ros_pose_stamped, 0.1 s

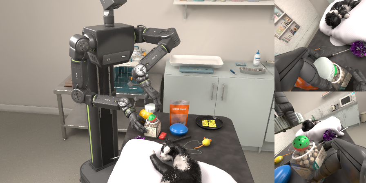R 506 -58 42, 74 53 -42, 58 -81 1, 73, tips 13 -3 105, 20 83 105, 6 81 105, -9 36 47, -18 35 43. L 521 -44 156, 0 0 -100, -98 -22 0, 60, tips 13 -1 105, 20 -73 105, 5 -73 105, -8 -36 47, -18 -35 43. Camera 1470 -837 783, -74 55 -40, 60 80 -1
right_pose: {position: {x: 0.5057, y: -0.0577, z: 0.0417}, orientation: {x: -0.802, y: -0.260, z: -0.513, w: 0.163}}
right_gripper: {position: 0.0726}
right_thumb: {thumb_x: 0.0125, thumb_y: -0.0034, thumb_z: 0.1048}
right_index: {index_x: 0.0198, index_y: 0.0827, index_z: 0.1052}
right_middle: {middle_x: 0.0056, middle_y: 0.0810, middle_z: 0.1053}
right_ring: {ring_x: -0.0086, ring_y: 0.0362, ring_z: 0.0472}
right_little: {little_x: -0.0180, little_y: 0.0347, little_z: 0.0429}
left_pose: {position: {x: 0.5210, y: -0.0438, z: 0.1564}, orientation: {x: 0.782, y: -0.624, z: 0.000, w: 0.001}}
left_gripper: {position: 0.0597}
left_thumb: {thumb_x: 0.0127, thumb_y: -0.0008, thumb_z: 0.1047}
left_index: {index_x: 0.0204, index_y: -0.0729, index_z: 0.1053}
left_middle: {middle_x: 0.0049, middle_y: -0.0734, middle_z: 0.1052}
left_ring: {ring_x: -0.0085, ring_y: -0.0360, ring_z: 0.0467}
left_little: {little_x: -0.0183, little_y: -0.0353, little_z: 0.0426}

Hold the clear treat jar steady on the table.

right_gripper: {position: 0.0578}
right_thumb: {thumb_x: 0.0124, thumb_y: 0.0026, thumb_z: 0.1059}
right_index: {index_x: 0.0199, index_y: 0.0803, index_z: 0.1062}
right_middle: {middle_x: 0.0055, middle_y: 0.0762, middle_z: 0.1053}
right_ring: {ring_x: -0.0089, ring_y: 0.0356, ring_z: 0.0468}
right_little: {little_x: -0.0177, little_y: 0.0347, little_z: 0.0429}
left_pose: {position: {x: 0.5230, y: -0.0438, z: 0.1477}, orientation: {x: 0.781, y: -0.624, z: 0.008, w: 0.003}}
left_gripper: {position: 0.0443}
left_thumb: {thumb_x: 0.0137, thumb_y: -0.0168, thumb_z: 0.1047}
left_index: {index_x: 0.0183, index_y: -0.0669, index_z: 0.1053}
left_middle: {middle_x: 0.0049, middle_y: -0.0644, middle_z: 0.1042}
left_ring: {ring_x: -0.0086, ring_y: -0.0362, ring_z: 0.0463}
left_little: {little_x: -0.0178, little_y: -0.0348, little_z: 0.0432}
